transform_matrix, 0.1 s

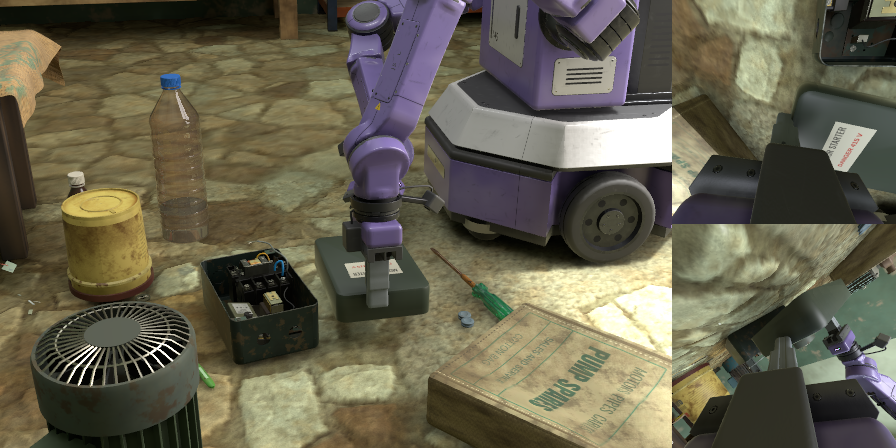R 436 226 85, 39 86 -33, -74 51 43, 0. L 447 459 88, 0 11 -99, 8 -99 -11, 0. Camera 619 1444 661, -11 -90 -42, -99 12 -1
right matrix: -0.540 -0.744 0.393 0.436 -0.075 0.508 0.858 0.226 -0.838 0.434 -0.330 0.085; gripper: 0.000
left matrix: 0.997 0.077 0.002 0.447 0.076 -0.991 0.106 0.459 0.010 -0.106 -0.994 0.088; gripper: 0.000

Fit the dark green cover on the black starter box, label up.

right matrix: -0.487 -0.789 0.374 0.452 -0.107 0.479 0.871 0.238 -0.867 0.384 -0.317 0.128
left matrix: 0.986 0.163 -0.023 0.442 0.164 -0.984 0.073 0.449 -0.011 -0.076 -0.997 0.125
